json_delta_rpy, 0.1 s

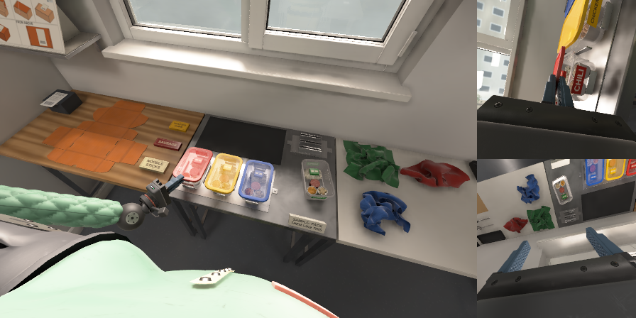R 710 -243 1459, 0 0 -100, 0 100 0, 110. L 462 341 906, 90 -42 -11, -12 0 -99, 6. Head 15 53. Camera 132 21 1573, 58 15 -80, 26 -97 0

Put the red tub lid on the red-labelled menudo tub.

{"left": {"position": {"x": 0.0, "y": 0.1, "z": -0.6}, "rotation": {"roll": 0.1, "pitch": -0.2, "yaw": 0.0}, "grip": 0.03}}
